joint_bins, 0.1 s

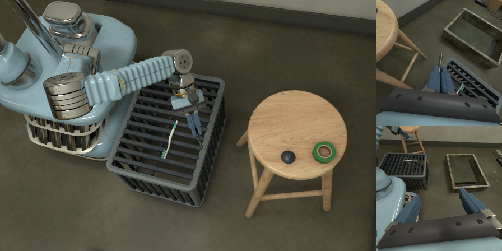R joints -23 8 -9 111 35 56 75, 438 -18 641, 6 76 -65, 98 9 19, 94. L joints 12 43 -109 128 97 85 53, 176 625 466, 57 35 -75, 52 -86 0, 7. Torso joints 110. Camera 568 849 1441, -37 -23 -90, -28 95 -13

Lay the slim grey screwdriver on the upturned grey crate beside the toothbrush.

128 128 128 128 128 128 127 255 134 130 138 133 127 132 107 0 129
